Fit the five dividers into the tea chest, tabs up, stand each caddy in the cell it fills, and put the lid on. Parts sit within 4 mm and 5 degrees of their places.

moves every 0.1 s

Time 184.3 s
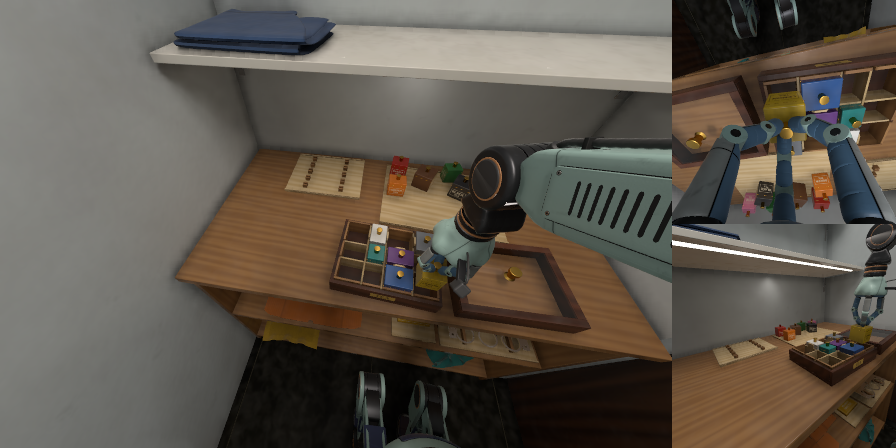C551 R556604307503600508438496578008t500490646i512507646m490506645e556505222

R500501500495499501500
R501503500492498502500
R501504500494499502500
R501505500
R500505499
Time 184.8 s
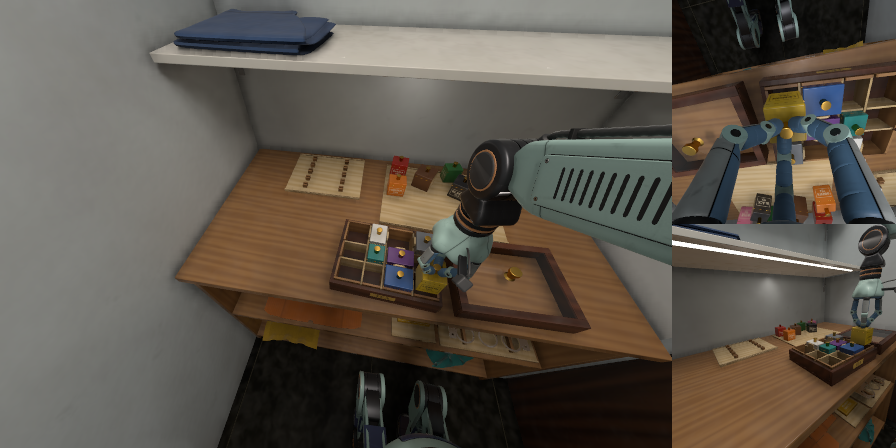C551 R556606306500600500437500577008t500490646i512507646m490506645e555506228

R500506500
R500506500
R500505500
R500505499t501508496m512496493
R501505498
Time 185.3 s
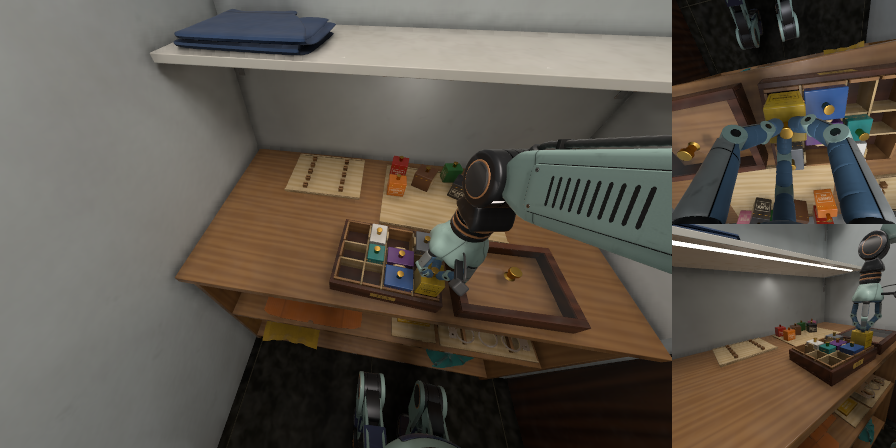C551 R556610306500600500437500577008t500490646i512507646m490507645e555506229

R501504498
R501504499
R500505500
R500506501
R500505501
